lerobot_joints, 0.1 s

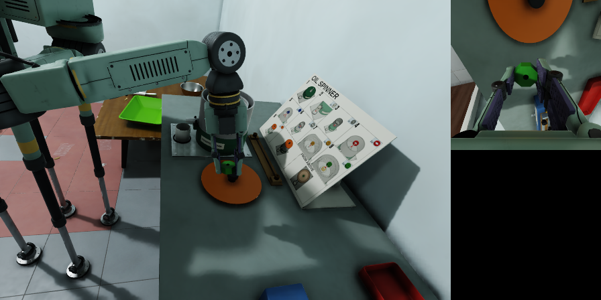R joints 80 98 -73 108 -90 95 -72, 697 -224 152, 23 -12 -97, 96 19 21, 32. Torso joints 582. Base. Camera 679 -647 505, 1 80 -59, 98 12 17
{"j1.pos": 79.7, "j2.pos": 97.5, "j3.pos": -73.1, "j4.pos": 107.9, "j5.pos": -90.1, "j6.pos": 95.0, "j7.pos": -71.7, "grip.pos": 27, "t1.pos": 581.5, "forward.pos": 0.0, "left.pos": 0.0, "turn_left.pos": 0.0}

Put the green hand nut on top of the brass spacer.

{"j1.pos": 78.9, "j2.pos": 99.5, "j3.pos": -69.7, "j4.pos": 113.4, "j5.pos": -89.4, "j6.pos": 94.4, "j7.pos": -72.5, "grip.pos": 20, "t1.pos": 581.5, "forward.pos": 0.0, "left.pos": -0.1, "turn_left.pos": 0.0}
